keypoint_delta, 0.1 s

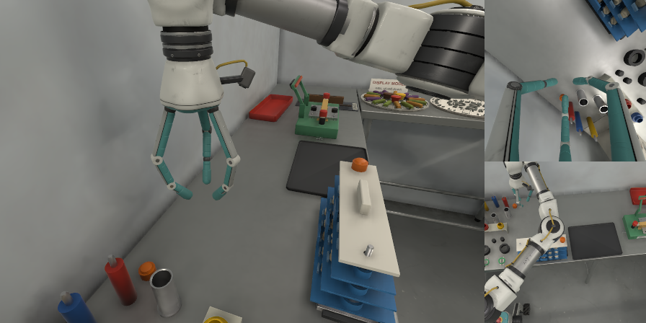R -69 248 328, -1 100 1, -6 1 -100, 39, tips 0 -26 199, 23 12 199, -22 13 200. Base. Camera 414, -1 52 86, 100 2 0

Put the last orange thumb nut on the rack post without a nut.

R438507478490499505502500496t500500500i500500500m500500500 B500500500
